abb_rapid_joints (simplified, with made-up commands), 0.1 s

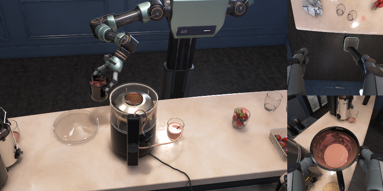R joints 6 76 120 31 -94 167, 494 -564 226, 44 -62 -65, -82 -58 0, 77, tips 0 -47 145, 12 48 147, -12 45 146. L joints 16 136 86 -45 110 -93, 323 497 517, 0 0 -100, 0 -100 0, 126, tips 0 75 145, 12 -74 147, -12 -74 147. Torso joints 936. Camera 1631 -563 1119, -75 14 -65, 15 99 4
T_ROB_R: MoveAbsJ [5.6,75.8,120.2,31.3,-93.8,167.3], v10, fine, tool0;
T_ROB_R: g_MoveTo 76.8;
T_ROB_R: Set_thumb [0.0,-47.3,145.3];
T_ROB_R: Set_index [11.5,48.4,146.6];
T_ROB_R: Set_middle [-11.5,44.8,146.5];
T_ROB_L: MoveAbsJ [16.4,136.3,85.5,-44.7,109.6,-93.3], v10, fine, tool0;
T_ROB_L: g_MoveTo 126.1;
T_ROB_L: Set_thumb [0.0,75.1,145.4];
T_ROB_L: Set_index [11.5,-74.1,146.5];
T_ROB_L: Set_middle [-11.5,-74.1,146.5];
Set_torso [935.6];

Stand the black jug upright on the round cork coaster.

T_ROB_R: MoveAbsJ [4.6,62.7,124.7,18.5,-105.2,167.9], v600, fine, tool0;
T_ROB_R: g_MoveTo 62.2;
T_ROB_R: Set_thumb [0.0,-10.6,137.5];
T_ROB_R: Set_index [11.5,18.7,142.7];
T_ROB_R: Set_middle [-11.5,14.1,141.5];
T_ROB_L: MoveAbsJ [16.5,136.2,85.5,-44.8,109.7,-93.3], v10, fine, tool0;
